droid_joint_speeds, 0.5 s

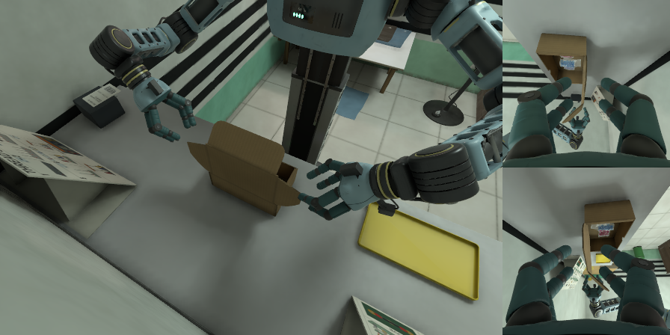R joints 34 40 -18 95 86 -93 -146, 506 -187 207, 7 66 -75, -99 11 1, 40, tips 19 -28 131, 19 28 131, -19 28 131, -19 -28 131. L joints 60 56 -60 92 109 -72 -150, 514 171 208, 4 -67 -74, 100 7 0, 40, tips 18 28 131, 19 -28 131, -19 -28 131, -19 28 131. Torso joints 793. Base. Camera 793 179 653, -50 -28 -82, -48 88 -1

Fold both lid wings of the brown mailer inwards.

[-0.10, -0.05, -0.05, 0.07, -0.12, 0.16, 0.02, 0.73, 0.000, 0.007, 0.000, 0.000, -0.010, 0.000, 0.000, -0.011, 0.000, 0.000, 0.011, 0.001, -0.09, -0.02, -0.04, 0.11, -0.12, 0.21, 0.08, 0.74, 0.000, -0.013, 0.001, 0.000, 0.011, 0.001, 0.000, 0.011, 0.001, 0.000, -0.008, 0.000, 0.000, 0.000, 0.000, 0.000]
